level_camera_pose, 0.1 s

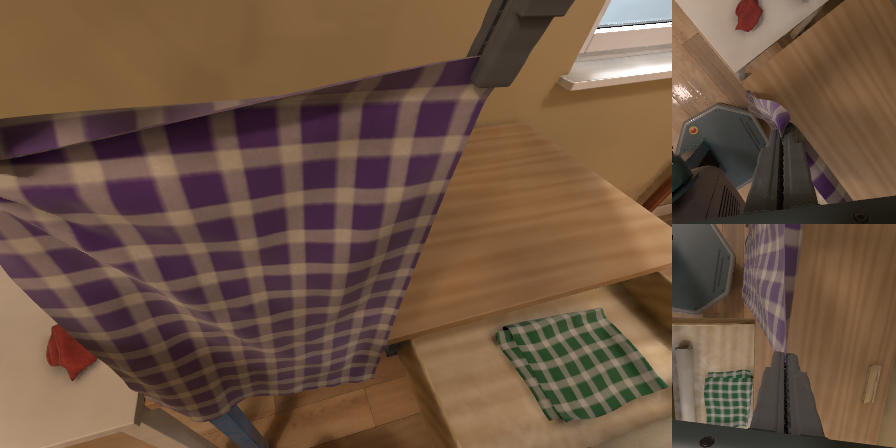R 97 66 205, -6 96 26, -16 -26 95, 2. L -186 71 130, -7 97 25, 26 -23 94, 2. Base. Head -6 46. Camera 1379, 0 72 70, 100 0 0
R524517301494596526484474595002 L453518282493597525526477594002 B500500500 E500500

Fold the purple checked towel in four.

R525523300494597525484474595000 L453525281493597525526478594000
